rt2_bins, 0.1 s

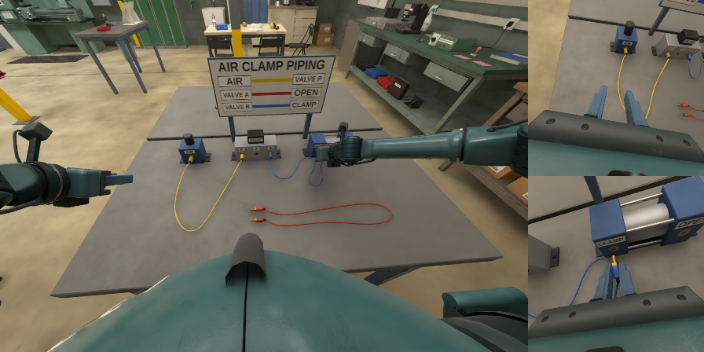R 610 -270 911, 69 2 -73, 1 -100 -1, 13. L 409 321 1058, 69 -14 -71, -19 -98 1, 32. Base. Head -4 48. Camera 108 -6 1374, 67 -5 -74, -7 -100 0

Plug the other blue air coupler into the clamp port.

0 128 128 128 128 128 128 255 128 128 128 128 128 128 181 128 128 128 128 128
